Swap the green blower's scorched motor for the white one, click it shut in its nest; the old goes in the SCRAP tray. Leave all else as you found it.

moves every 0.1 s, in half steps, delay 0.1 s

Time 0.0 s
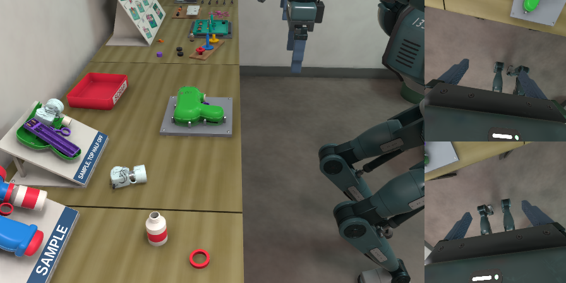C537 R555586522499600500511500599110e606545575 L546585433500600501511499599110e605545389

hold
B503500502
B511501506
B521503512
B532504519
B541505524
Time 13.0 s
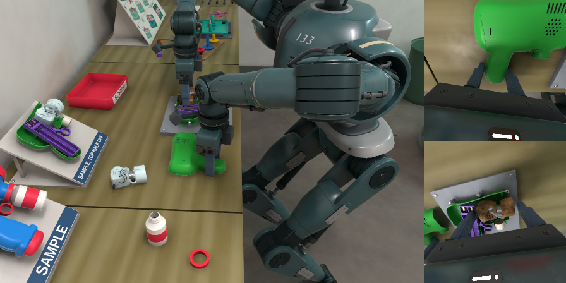C537 R482636482499600500505500600091e489561554 L501646413500600500527500596045e540561357

R500500500500500500460
R500500500500500500460
R500500500500500500490
R500500500500500500490
R500500500500500500490
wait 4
L500472500506496501500
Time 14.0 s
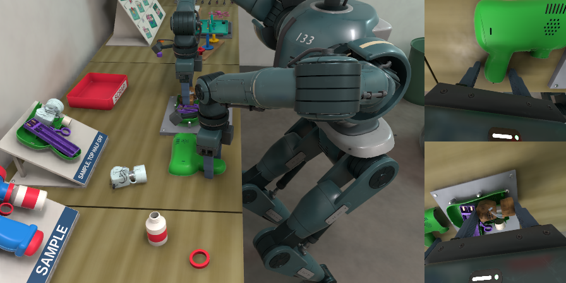C537 R482636482499600500505500600077e489561554 L501646413500600500527500596062e540561357

L500444502512490499460
L500430508516484500460
L499430521518480500460e532484489
L497452550523476501460e511484502
L495478577525476501460e485492514
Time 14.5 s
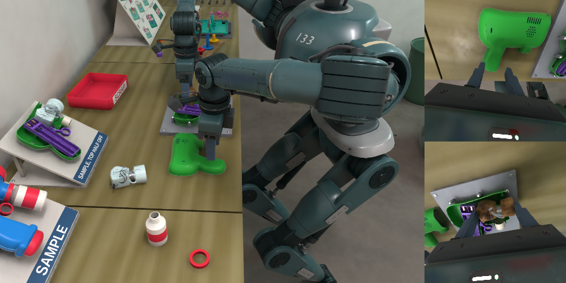C537 R482636482499600500505500600077e489561554 L501631416498599513514487598035e547558353

L494492590527476500500e471498519
L494496592527474500500e470498521
L495496594527474502500e469496526
L495496594527474502500e469494527
L494494592529474502500e468492532
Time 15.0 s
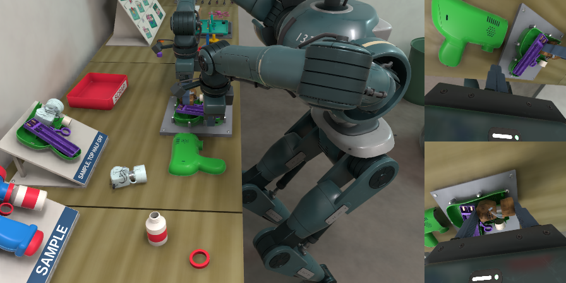C537 R482636482499600500505500600077e489561554 L500629438492594534493466594000e541557358

L494496590527476500500e467488536
L494508581525478501500e467486542
L495520567521482501500e469486546
L499530539513490501500
L501536512
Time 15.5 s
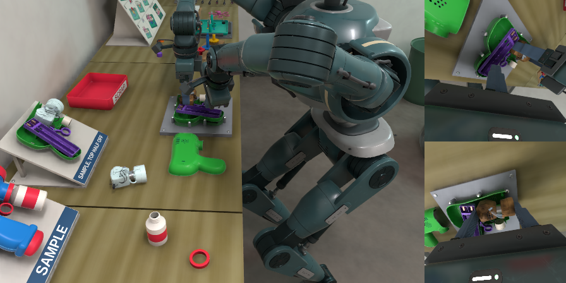C537 R482636482499600500505500600077e489561554 L498631462482583552473445579000e530553371

L500534500
L502530500
L500530500
L500538500
L500538500
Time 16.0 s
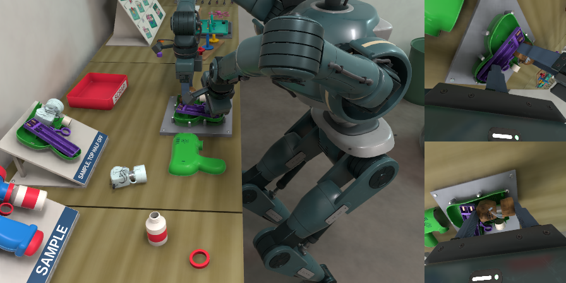C537 R482636482499600500505500600077e489561554 L498637462480582554473443578000e529554372

hold
hold
R500492500
R500484500
R500480500
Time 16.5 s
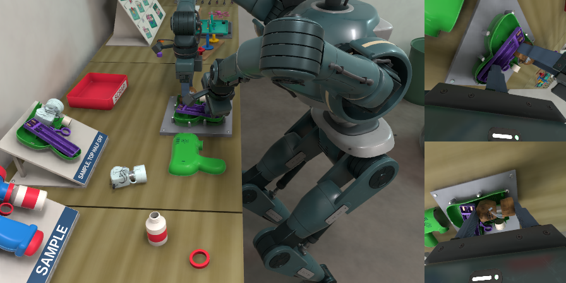C537 R482636482499600500505500600077e489561554 L498637462480581555474442577000e529554372

R500476500
R500472500
R500468500
R500466500
R500466500 L500532500
R494470501 L500516498
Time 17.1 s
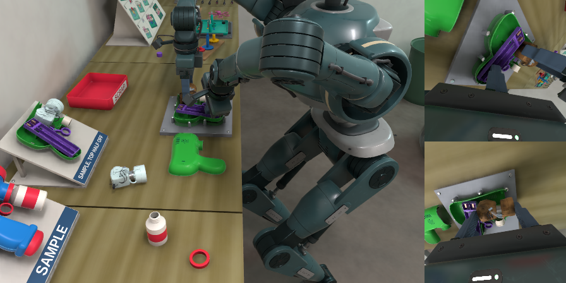C537 R482631482499600500505500600077e490559555 L498637462480581555474442577000e529554372

R488456503e513482505 L501496496
R461458509e510488508 L500478492
R428470518e502502510 L495464485496498499540
R407486525e495512505 L476466468494486491540
R400498529500500500500e492516500 L461478447492476481540
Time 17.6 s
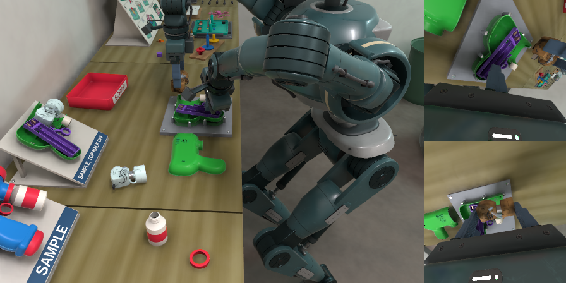C537 R471622485499600500505500600077e492558557 L497631460481584552471445578003e532554368

R398504527e488518492 L454490433489472478540
R398504527e484516485 L451498427487472478540
R398504527e481516478 L447500428485470481540
R398502527e479518472 L446502426485470481540
R398504527e478520464 L448502426485470481540
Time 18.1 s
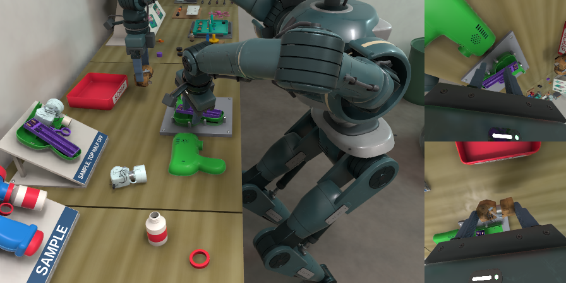C537 R443622493500600500505500600077e487563552 L484629441486592537441462571048e534555365

R397504525500498502500e475520454 L448500426484470483540
R399504525e473524443 L446500426482468486500
R405508524e473528434 L446500426482468486500
R430524518 L448500426483468487500
R461536509 L449500428483468487500
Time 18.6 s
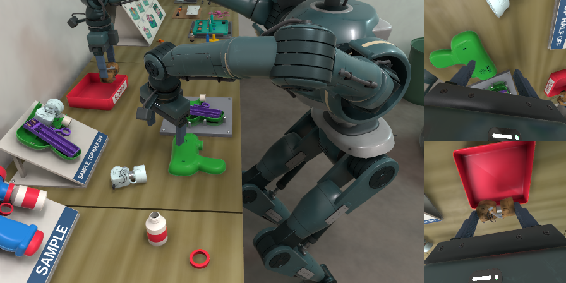C537 R417623500500600500505500600077e480570538 L469629421493598520417483554092e531555369

R484528504 L448500426481468490500
R496510499 L449498428482468492500e473518518
L451498429482468492500e471528517
L455500438484470493500e471530517
L473500463489480496500e482518512
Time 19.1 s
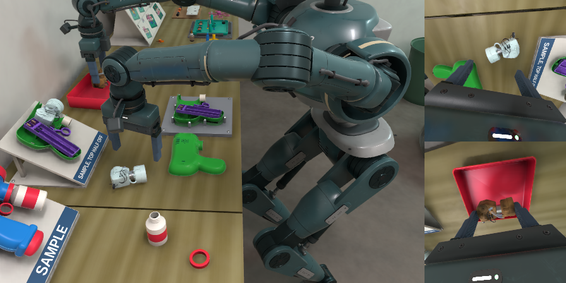C537 R413628501500600500505500600077e480572537 L456628401499600503404498528093e524561374

R500500500
L500500498
hold
R500502500 L500500500500496502500
R497516503 L500500500500470500500
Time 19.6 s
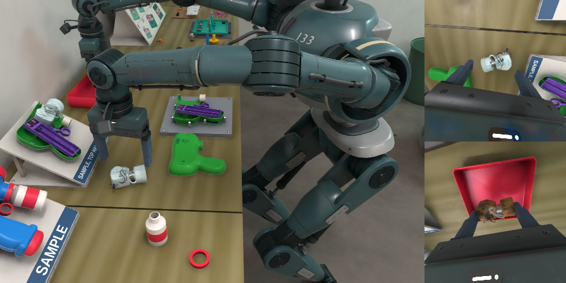C537 R413628501500600500505500600077e480573536 L453628398500600500402500521093e523561374

R495530507 L500500500500440500500
R494540510 L498500500500428500500e500504498
R494540510 L500500502500432500500
R495532505 L500500500500456500500
R498522502500500500516 L500500500
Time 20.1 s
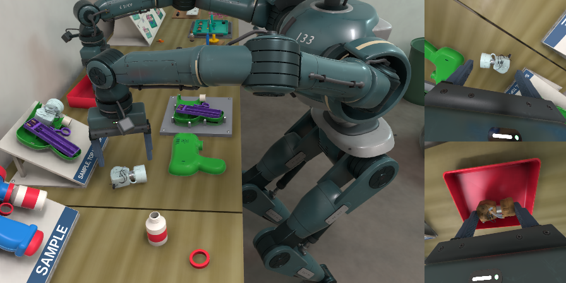C537 R412637503500600500505500600077e479577537 L453628398500600500405500469093e523561375

R500512500
hold
hold
hold
hold
R500474500 L497514505500504502500
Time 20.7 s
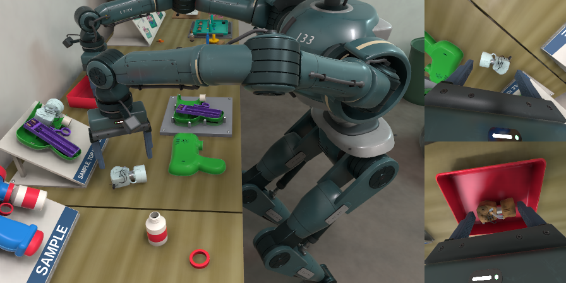C537 R412639503500600500505500600093e478578537 L453628398500600500406500466093e523561375

R503450503 L494528510501508504500
R515438519 L496536509
R527442539 L497534507500504502500
R543456564 L501532504
R551472572 L500528502
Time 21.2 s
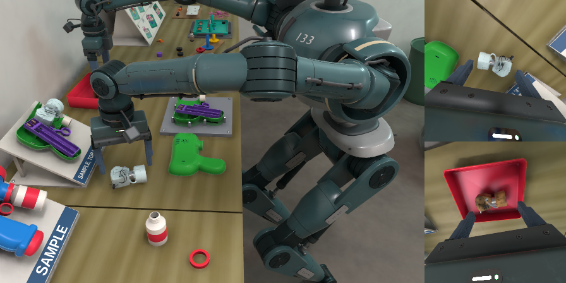C537 R416626509499600500504500600093e483570548 L452636400498600500404498471093e521565374

R536488549 L500516500
hold
hold
L500500500500500500460
R500500500 L500498500500500500460
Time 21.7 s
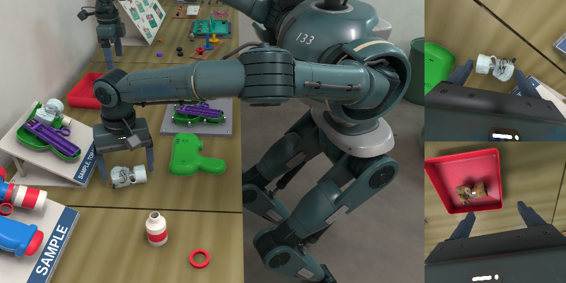C537 R422624517500600500504500600093e487569556 L452639400498600500404498471093e521566374

L500498500500500500460
L500500500500500500460
L500500500500500500490
L500500500500500500490
L500500500500500500490
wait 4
L500474500
L500446502500498500500
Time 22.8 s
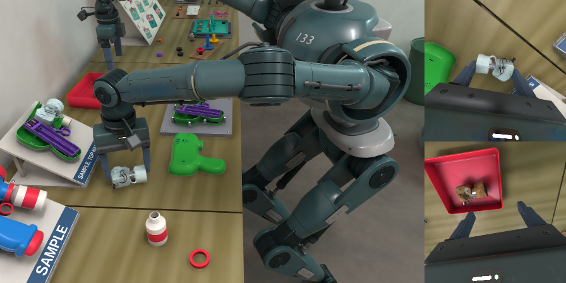C537 R422624517500600500505500600093e486569556 L452639400498600500404498471077e521566374

L502426510500486500500
L507426523500472500500
L520448553500464500500e508458525
Re501494496 L531476583500464498500e503460532
L536494596500464498500e498466537
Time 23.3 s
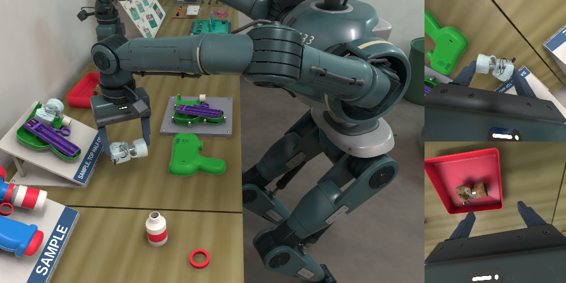C537 R422624517500600500505500600093e486569556 L455622406498600500411498454077e524557377

L537498598502464500500e497470540
L537498598502464500500
L537498598502466500500
L537498598502466500500
L537498598502464500500
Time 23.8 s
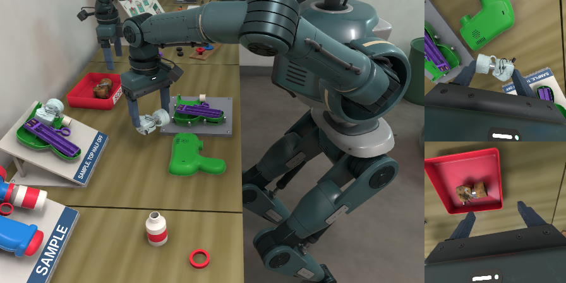C537 R422624517500600500505500600093e487568556 L466622435499600500434499425077e522548392

L537496600502464500500
L537498598502464500500e502476571
L536498596500464500500
L537498598500464498500
L537498598502464498500
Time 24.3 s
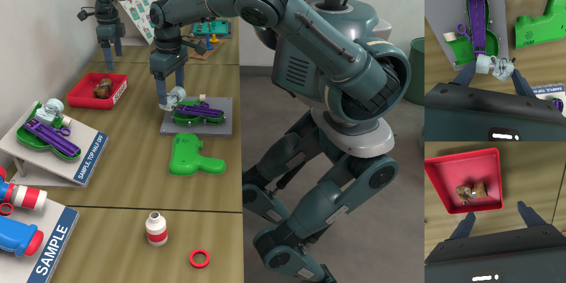C537 R422624517500600500505500600093e487568556 L476621462499600500463499407077e522543412

L535500592502464500500
L526514570500466500500e501504551
L518528543502468500500e492514528
L506522519502480500500e492512510
L501506506500492500500e496506501
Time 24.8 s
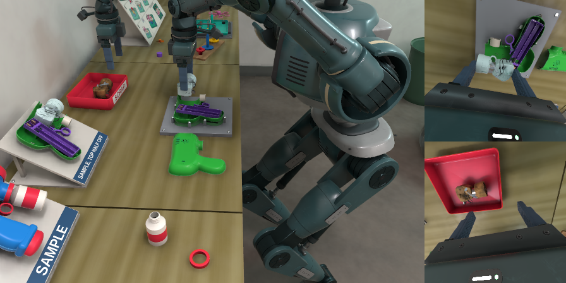C537 R422624517500600500505500600093e487568556 L483625481500600500494500400077e522544424

L500500500e500502498
L500500498
hold
hold
hold
L500520498e488514494
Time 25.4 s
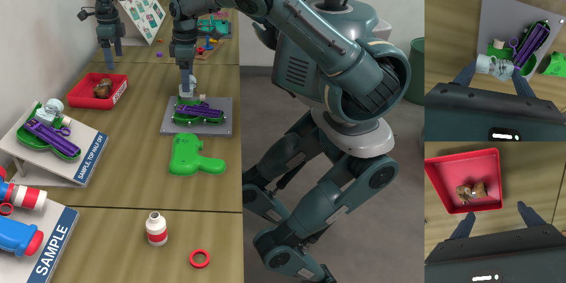C537 R422624517500600500505500600093e487568556 L483625481500600500495500400077e522544423

L500538498500502500500e477526491
L500542498e480526492
L500538500e483526496
L500532500e485524495
L500524502e487520497
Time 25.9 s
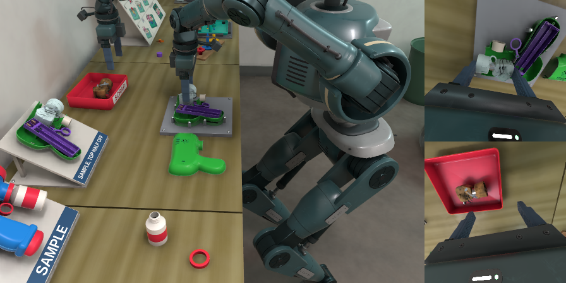C537 R422624517500600500505500600093e487568556 L482634481500600500494500400077e517551421

L500526498
L502534500
L502536498
hold
hold
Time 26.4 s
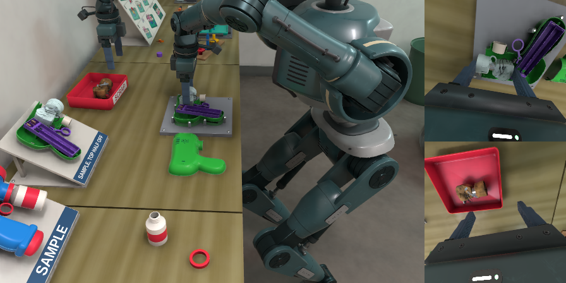C537 R423623517499600500505500600093e487568556 L482635481499600500495500400077e516552421

L500538498
L500544498e487524497
Le485526495
L500542498
L500532498
L500520498e492514494
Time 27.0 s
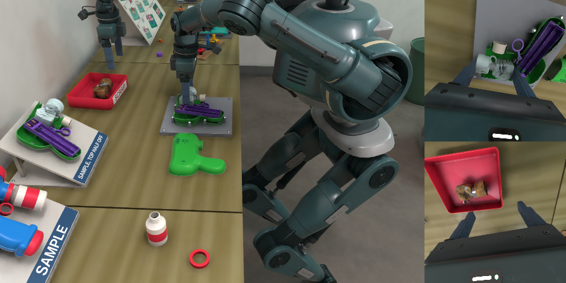C537 R423623517499600500505500600093e487568556 L482635481499600500495500400077e515553420

L500508498
L500498498
L500496498
hold
L500494498
hold
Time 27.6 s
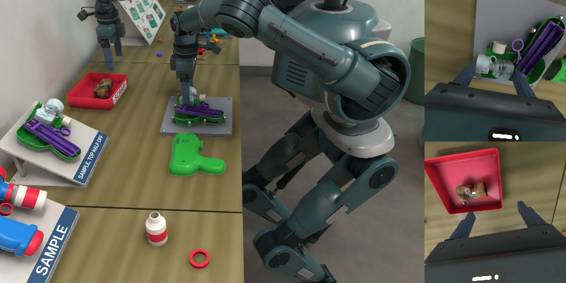C537 R422624517500600500505500600093e487568556 L482635481499600500495500400077e515554420

L500496498500500500516
hold
hold
hold
L500498500
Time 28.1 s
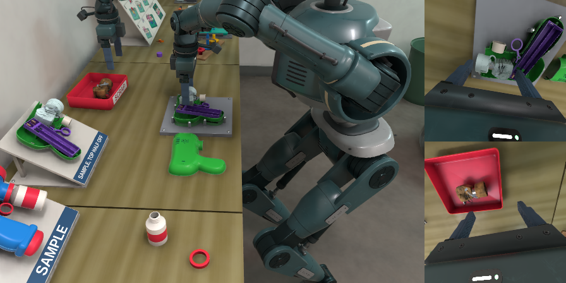C537 R422624517500600500504500600093e487568556 L482634481499600499495499400093e515554419

L500492500
L500484500
L500474500
L499468496502502500488
L501472485502516500500
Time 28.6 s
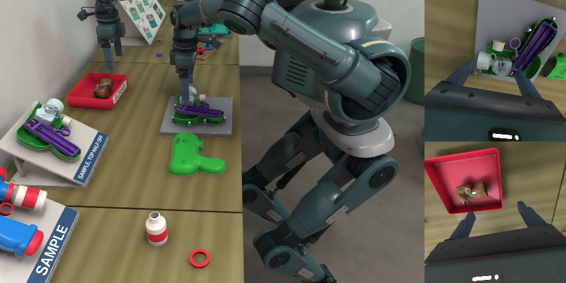C537 R422624517500600500505500600093e487568556 L482629481499600500494500400087e516551418

L500478473502528500500
L499490461504534501500
L502502452504536501500
L501508451504536501500
L501508451504534501500
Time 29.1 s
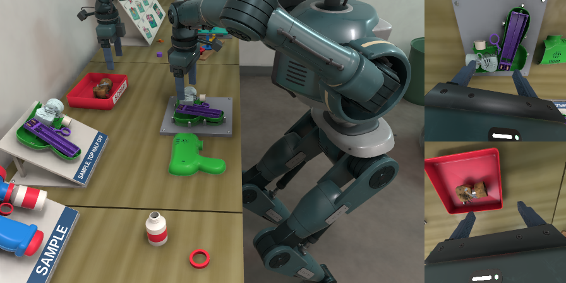C537 R422624517500600500505500600093e487568556 L483626471499600503467503406081e517551408

L501508451504534501500
L499506451507536503500
L499506451505536503500
L501508451505534503500
L501508451505534503500
